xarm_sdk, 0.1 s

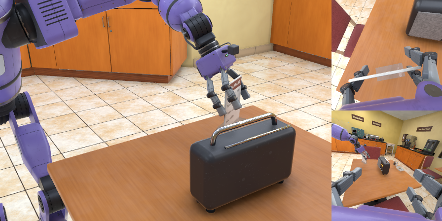R 541 -73 320, 41 90 -15, 91 -42 -2, 128. L 543 609 121, 50 24 -83, 45 -89 1, 104. Camera 1328 -63 553, -80 44 -41, 49 87 -3
right.set_servo_cartesian([540.8, -73.0, 319.7, -172.1, -81.5, 57.3])
right.set_gripper_position(850)
left.set_servo_cartesian([543.0, 608.5, 121.1, 179.5, -33.6, 26.9])
left.set_gripper_position(694)

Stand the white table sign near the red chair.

left.set_servo_cartesian([536.9, 662.0, 120.1, 180.3, -34.0, 36.0])
left.set_gripper_position(629)
